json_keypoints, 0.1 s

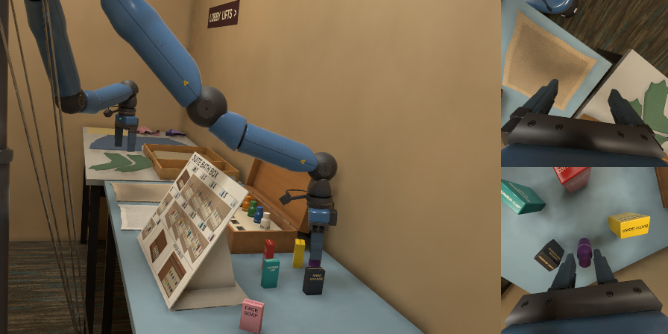R 524 -555 899, 5 -5 -100, 74 67 0, 35. L 490 430 981, 0 0 -100, 0 100 0, 94. Base. Camera -420 -1286 1344, 67 72 -20, 74 -66 11
{"right": {"points": [518.0, -548.6, 1018.6, 503.8, -573.1, 898.8, 544.3, -536.0, 899.0]}, "left": {"points": [490.1, 430.2, 1101.4, 490.0, 487.2, 981.4, 490.0, 373.2, 981.4]}, "base": [0.0, 0.0, 0.000]}

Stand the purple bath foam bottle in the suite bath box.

{"right": {"points": [518.0, -548.6, 1018.0, 505.0, -572.1, 898.2, 543.4, -537.1, 898.4]}, "left": {"points": [490.0, 430.2, 1101.5, 489.9, 487.1, 981.5, 489.9, 373.1, 981.5]}, "base": [0.1, -0.2, 0.000]}
